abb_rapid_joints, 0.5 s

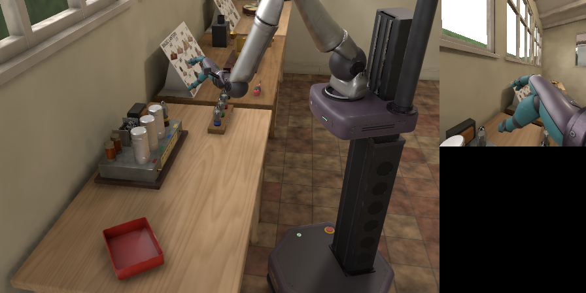R joints -7 42 -14 118 66 -70 21, 541 -236 1096, 64 -57 -51, -18 -76 63, 89, tips 15 -5 125, 24 99 126, 6 99 125, -10 40 66, -22 39 60. Torso joints 768. Base. Camera 678 1141 1641, -14 -84 -53, -98 18 -2
MoveAbsJ [-6.5,42.0,-14.5,117.7,66.3,-70.4,21.2], vmax, fine, tool0;
g_MoveTo 88.9;
Set_thumb [15.1,-5.1,124.6];
Set_index [23.9,98.6,125.5];
Set_middle [5.9,99.0,125.3];
Set_ring [-9.9,40.1,66.2];
Set_little [-21.5,39.4,59.6];
Set_torso [768.2];
Set_base [0.0,0.0,0.0];

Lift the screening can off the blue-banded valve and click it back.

MoveAbsJ [-3.4,39.2,-17.7,117.7,44.9,-56.6,13.9], vmax, fine, tool0;
g_MoveTo 88.8;
Set_thumb [15.2,-4.9,124.9];
Set_middle [6.0,99.1,125.3];
Set_ring [-9.9,40.3,66.2];
Set_little [-21.4,39.4,59.6];
Set_base [-0.2,-0.1,0.0];
